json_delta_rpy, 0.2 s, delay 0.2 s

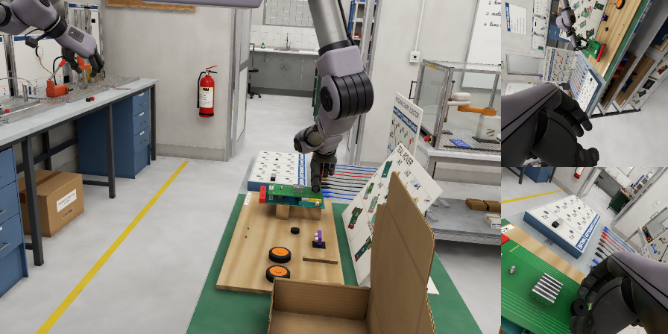R 277 -390 116, -1 -1 -100, 96 -29 -1, 28, tips 15 25 125, 22 68 125, 5 69 126, -11 40 66, -27 37 59. L 399 310 431, 64 0 -76, 14 98 11, 24, tips 15 -27 124, 22 -66 125, 5 -67 125, -11 -40 66, -27 -38 59. Base. Camera -978 39 597, 94 -16 -31, -15 -99 6

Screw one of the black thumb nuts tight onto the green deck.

{"right": {"position": {"x": 0.2, "y": -0.2, "z": -0.5}, "rotation": {"roll": -0.3, "pitch": 0.3, "yaw": 17.6}}, "left": {"grip": 0.26}}
